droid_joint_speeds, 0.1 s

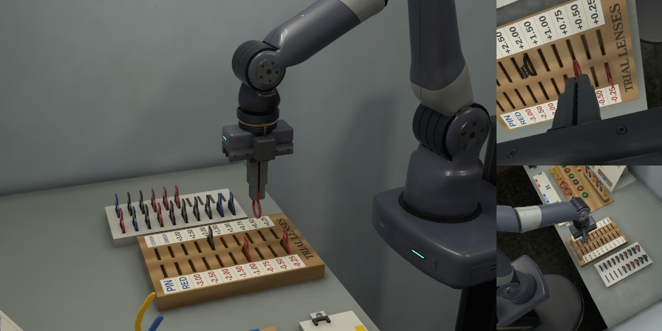R joints 1 25 93 0 62 -85, 469 -6 128, 0 0 -100, -99 10 0, 2. Torso joints 456. Camera 872 857 609, -37 -83 -41, -91 41 0

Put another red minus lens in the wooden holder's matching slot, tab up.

[-0.34, 0.04, 0.21, 0.00, -0.25, 0.34, 1.00, 0.000]
